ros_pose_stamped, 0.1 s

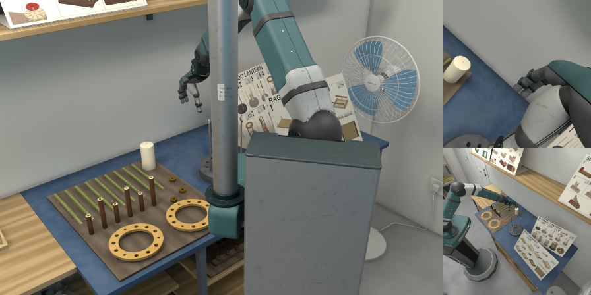R 531 426 1142, 7 -5 -100, 67 74 1, 81, tips 16 -1 125, 24 95 126, 7 96 125. Base. Camera -846 -12 1764, 85 21 -48, 23 -97 -2
pose: {position: {x: 0.5310, y: 0.4262, z: 1.1416}, orientation: {x: 0.358, y: 0.932, z: -0.011, w: 0.044}}
gripper: {position: 0.0815}
thumb: {thumb_x: 0.0157, thumb_y: -0.0009, thumb_z: 0.1247}
index: {index_x: 0.0237, index_y: 0.0953, index_z: 0.1255}
middle: {middle_x: 0.0066, middle_y: 0.0958, middle_z: 0.1253}
base: {forward: 0.0000, left: 0.0000, turn_left: 0.000}

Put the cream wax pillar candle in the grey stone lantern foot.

pose: {position: {x: 0.5336, y: 0.4774, z: 1.1220}, orientation: {x: 0.302, y: 0.951, z: -0.014, w: 0.069}}
gripper: {position: 0.0729}
thumb: {thumb_x: 0.0151, thumb_y: 0.0030, thumb_z: 0.1249}
index: {index_x: 0.0237, index_y: 0.0930, index_z: 0.1260}
middle: {middle_x: 0.0066, middle_y: 0.0925, middle_z: 0.1253}
